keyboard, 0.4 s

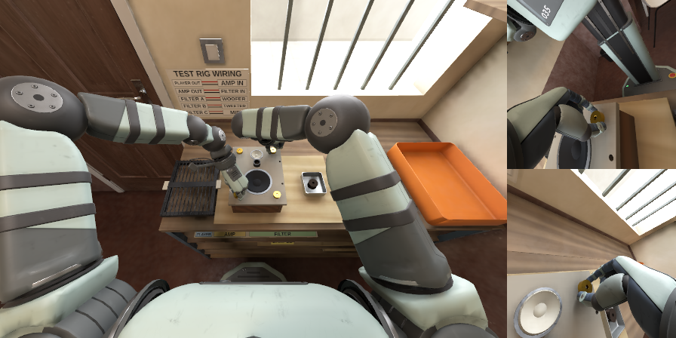R 78 510 448, 0 100 1, 77 0 63, 10, tips 12 24 104, 12 56 105, 5 38 53, -9 36 47. L -55 511 253, 0 100 1, -67 0 74, 10, tips 13 -24 104, 14 -56 105, 6 -38 53, -9 -36 46. Base. Head 0 55. Camera 636, 0 82 57, 100 0 0

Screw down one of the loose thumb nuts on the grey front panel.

R> w1 q17 thumb -3 -7 1 index -1 7 2 L> f1 s1 q17 thumb 1 13 3 index -1 -13 4
